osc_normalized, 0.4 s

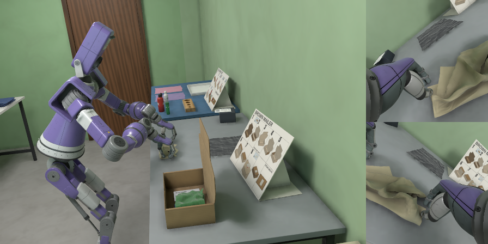R 466 -79 21, 1 0 -100, 100 1 1, 16, tips 15 31 124, 21 62 126, 4 62 125, -13 63 122. L 488 150 20, 1 0 -100, -100 0 -1, 15, tips 15 -32 124, 21 -62 126, 4 -62 125, -12 -63 121. Base. Camera 492 -1744 779, 5 94 -33, 99 -8 -9

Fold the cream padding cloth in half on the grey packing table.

[-0.037, 0.004, -0.036, 0.000, 0.000, 0.000, 0.68, 0.000, 0.000, 0.000, 0.000, 0.000, 0.000, 0.000, 0.000, 0.000, 0.000, 0.000, 0.000, -0.040, 0.000, -0.031, 0.000, 0.000, 0.000, 0.67, 0.000, 0.000, 0.000, 0.000, 0.000, 0.000, 0.000, 0.000, 0.000, 0.000, 0.000, 0.000, 0.000, 0.000, 0.000]
